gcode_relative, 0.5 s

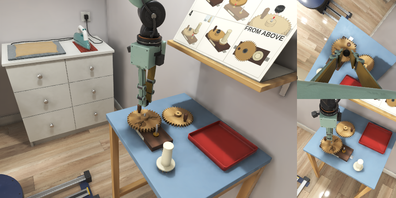R 833 -322 133, 0 0 -100, 90 44 0, 29. Camera 448 -948 594, 46 71 -53, 86 -50 6

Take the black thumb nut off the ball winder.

G91 G1 X22.5 Y44.6 Z-3.9 A-0.1 B0.0 C-34.2 S20.6
